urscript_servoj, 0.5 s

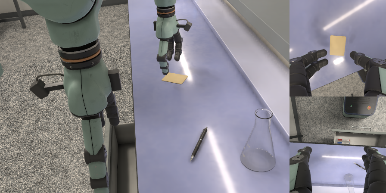R joints 3 28 -1 101 -41 61 -95, 582 -310 207, 0 0 -100, 0 100 0, 152, tips 0 -92 177, 15 90 178, -15 90 178. L joints 2 65 -3 55 -40 71 52, 765 257 64, 0 0 -100, -43 -90 0, 66, tips 0 48 175, 15 -40 168, -15 -40 168. Torso joints 539. Camera 670 -721 578, -1 84 -55, 99 -6 -11
servoj([0.0558, 0.4951, -0.0259, 1.7611, -0.7172, 1.0572, -1.6597]) # right
rq_move(0) # right
set_thumb([0.000, -0.092, 0.177]) # right
set_index([0.015, 0.090, 0.178]) # right
set_middle([-0.015, 0.090, 0.178]) # right
servoj([0.0341, 1.1378, -0.0479, 0.9592, -0.6961, 1.2387, 0.9086]) # left
rq_move(145) # left
set_thumb([0.000, 0.048, 0.175]) # left
set_index([0.015, -0.040, 0.168]) # left
set_middle([-0.015, -0.040, 0.168]) # left
set_torso([0.539])

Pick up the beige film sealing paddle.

servoj([0.0551, 0.4961, -0.0262, 1.7603, -0.7177, 1.0582, -1.6594]) # right
servoj([0.0337, 1.2550, -0.0407, 0.7781, -0.7176, 1.3226, 0.7804]) # left
rq_move(165) # left
set_thumb([0.000, 0.037, 0.167]) # left
set_index([0.015, -0.036, 0.167]) # left
set_middle([-0.015, -0.036, 0.167]) # left
